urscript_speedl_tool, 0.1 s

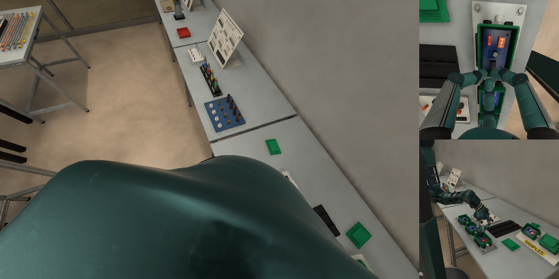R 328 778 -208, 0 100 -1, -99 0 13, 8, tips 0 -13 152, 10 6 152, -10 6 151. Base. Camera 858, 0 90 43, 100 0 0

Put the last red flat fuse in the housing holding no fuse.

speedl(in_tool([-0.218, -0.036, 0.002, 0.02, -0.03, -0.96]), a=5)
rq_move(228)
set_thumb([0.000, 0.000, 0.000])
set_index([0.000, 0.000, 0.000])
set_middle([0.000, 0.000, 0.000])
set_base([0.000, 0.000, 0.00])
